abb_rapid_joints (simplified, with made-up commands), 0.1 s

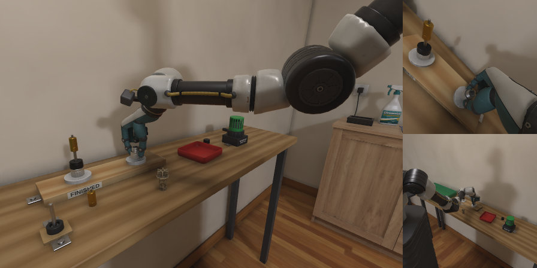R joints 29 20 57 5 -52 21, 573 -461 850, 0 0 -100, 89 -46 0, 10, tips 12 29 125, 17 64 125, 6 44 70, -10 42 62, -21 41 56. Torso joints 438. Base. Camera 358 55 1068, 5 -96 -28, -100 -6 4
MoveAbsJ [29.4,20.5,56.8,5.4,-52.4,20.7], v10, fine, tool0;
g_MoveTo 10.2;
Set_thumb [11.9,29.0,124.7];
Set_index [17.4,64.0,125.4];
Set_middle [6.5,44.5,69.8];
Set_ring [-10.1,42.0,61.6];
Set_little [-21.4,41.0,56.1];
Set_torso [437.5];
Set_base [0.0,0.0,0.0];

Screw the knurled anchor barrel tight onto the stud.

MoveAbsJ [29.4,20.4,56.9,5.3,-52.6,20.7], v10, fine, tool0;
g_MoveTo 0.0;
Set_thumb [16.3,36.3,121.8];
Set_index [16.4,58.2,122.9];
Set_middle [6.5,44.4,69.0];
Set_ring [-10.2,41.9,61.6];
Set_little [-21.4,41.0,55.8];
Set_base [0.0,0.1,0.0];
